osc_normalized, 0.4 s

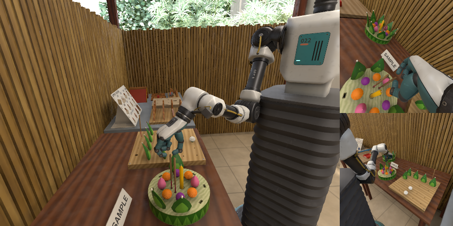R 568 -246 158, 10 3 -99, 94 -34 8, 8, tips 18 30 106, 18 64 108, 7 43 74, -10 41 65, -21 39 60. Base. Camera 888 131 493, -62 -71 -33, -74 67 -4

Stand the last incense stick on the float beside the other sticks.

[-0.116, -0.333, 0.205, -0.012, 0.007, -0.129, 0.81, 0.000, 0.000, 0.000, 0.000, 0.000, 0.000, 0.000, 0.000, 0.000, 0.000, 0.000, 0.000, 0.000, 0.000, 0.000, 0.000, 0.000, 0.000]
